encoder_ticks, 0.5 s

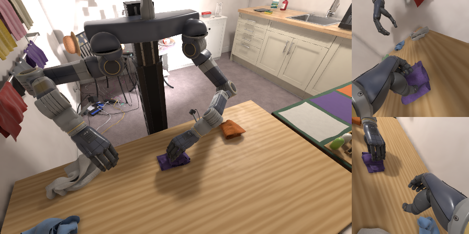R joints 89 86 -84 107 100 -62 -20, 428 -323 958, 0 0 -100, 81 58 0, 50, tips 15 14 124, 21 79 125, 4 80 125, -13 80 122, -28 82 109. L joints 36 43 -81 89 84 -55 -52, 421 -57 813, 2 -32 -95, -4 95 -32, 41, tips 15 -17 125, 21 -73 126, 4 -73 126, -12 -74 122, -28 -90 109. Torso joints 530. Base. Camera 840 -225 1449, -68 29 -67, 41 91 -3
3062,3025,1097,3266,3188,1342,1815,50,15,14,124,21,79,125,4,80,125,-13,80,122,-28,82,109,2456,2538,1127,3063,2999,1423,1454,41,15,-17,125,21,-73,126,4,-73,126,-12,-74,122,-28,-90,109,530,0,0,2048

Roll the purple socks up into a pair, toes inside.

3062,3025,1097,3265,3188,1342,1815,51,15,14,124,21,79,125,4,80,125,-13,80,122,-28,82,109,2473,2509,1133,3051,3028,1428,1400,26,15,-26,125,21,-66,126,4,-65,126,-12,-66,122,-28,-90,109,530,0,0,2048
